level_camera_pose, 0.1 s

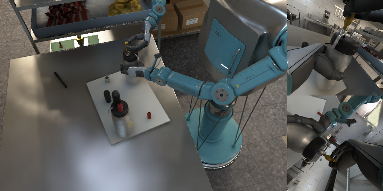R -97 796 863, -91 16 -38, 39 3 -92, 12, tips 15 32 124, 24 59 125, 6 59 125. L -94 947 887, -26 43 86, 96 0 29, 71, tips 16 -8 124, 21 -99 126, 5 -90 126. Base. Camera 1888, -3 81 59, 100 3 0
R476699466409516462539503408012t500500500i500500500m500500500 L477737472474543586596500529071t500500500i500500500m500500500 B500500500

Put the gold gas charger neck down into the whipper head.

R476701466409516462539503408000t501513496i499494498m500493497 L477738472474544586596500529056t500469495i500509502m500513498
